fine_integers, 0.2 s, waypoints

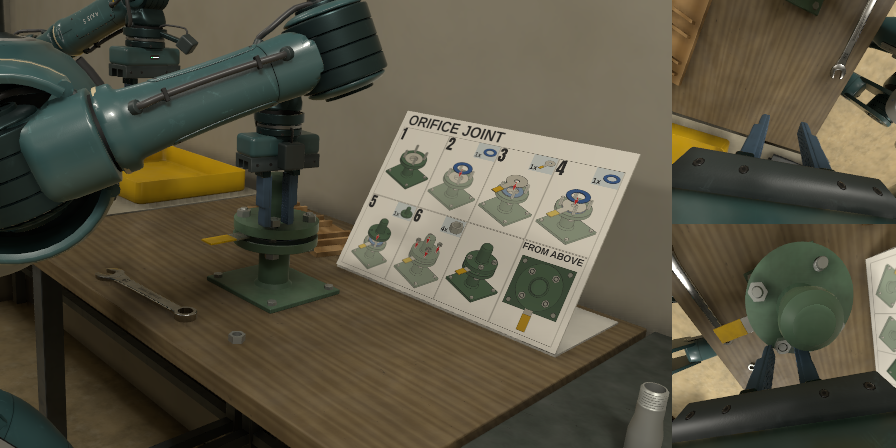R 392 39 131, 1 -1 -100, 98 20 1, 27. L 256 333 223, 0 0 -100, -88 -48 0, 40. Base. Camera 53 -894 412, 41 87 -28, 91 -40 8
39230,3853,13123,19789,24153,-7,2727,25611,33251,22255,26989,-16066,79,4000,0,0,0

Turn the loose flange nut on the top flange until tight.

39452,3912,13023,13987,27962,-124,1527,25653,33264,22261,27052,-15961,10,4056,11,-23,-3
